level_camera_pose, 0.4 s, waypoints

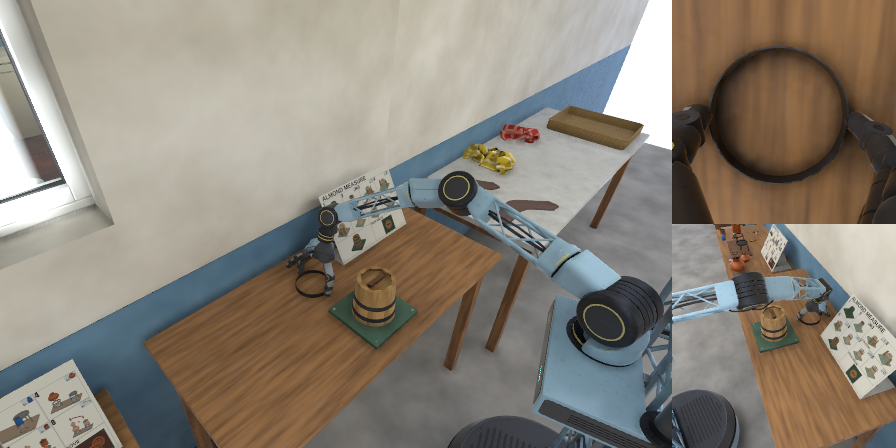R -71 1107 1151, -25 94 -23, -69 -1 72, 132, tips 0 -83 176, 30 114 165, 0 72 179, -30 113 167. Base. Camera 1130, 1 59 81, 100 -2 0
R482777538475594477431499572132t500500500i500500500m500500500r500500500 B500500500

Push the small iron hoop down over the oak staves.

R483770537474594479430497572116t500510502i500487508m500488501r500490506
